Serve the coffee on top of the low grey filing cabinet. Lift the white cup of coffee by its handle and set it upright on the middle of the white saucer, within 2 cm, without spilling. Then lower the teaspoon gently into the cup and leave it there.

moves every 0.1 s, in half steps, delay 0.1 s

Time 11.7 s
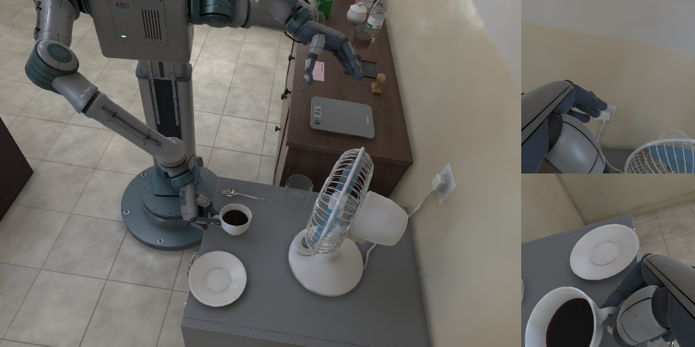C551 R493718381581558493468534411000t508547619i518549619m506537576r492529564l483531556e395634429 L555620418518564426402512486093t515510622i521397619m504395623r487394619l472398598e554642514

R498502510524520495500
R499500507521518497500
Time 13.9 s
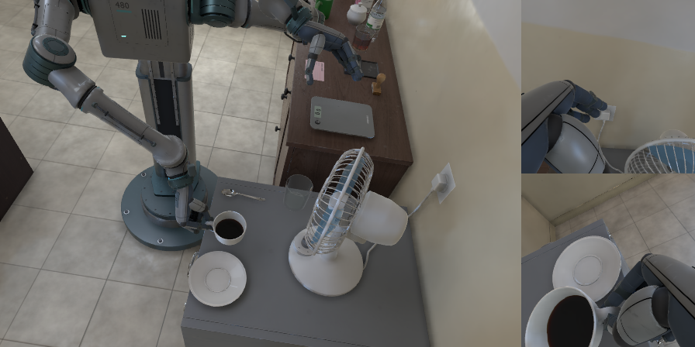C551 R489711371581556483451549428000t508548619i518549619m506537576r492529564l483531556e395631428 L555620418518564426402512486093t515510622i521397619m504395623r487394619l472398598e554642514

R480502434496508495500
R481504440496508495500
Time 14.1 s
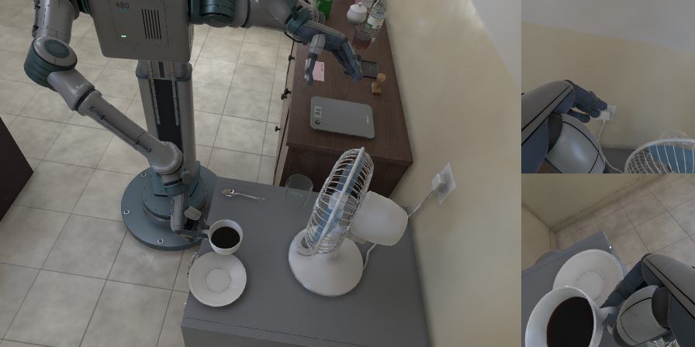C551 R487711364581555480449548428000t508548619i518549619m506537576r492529564l483531556e395633428 L555620418518564426402512486093t515510622i521397619m504395623r487394619l472398598e554642514

R482510449496508495500
R486510456494508496500
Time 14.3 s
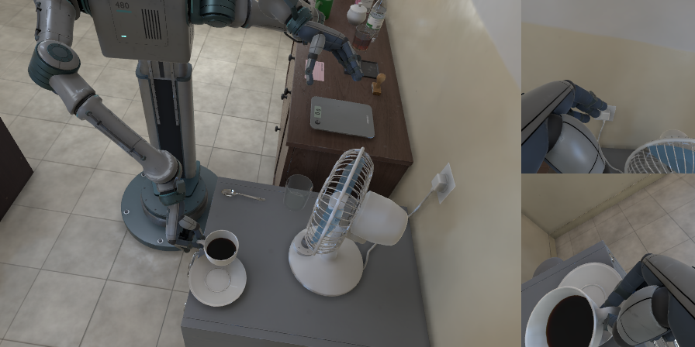C551 R485712357581553477448548429000t508548619i518549619m506537576r492529564l483531556e396635429 L555620418518564426402512486093t515510622i521397619m504395623r487394619l472398598e554642514

R489512468494506496500
R492510479496504495500
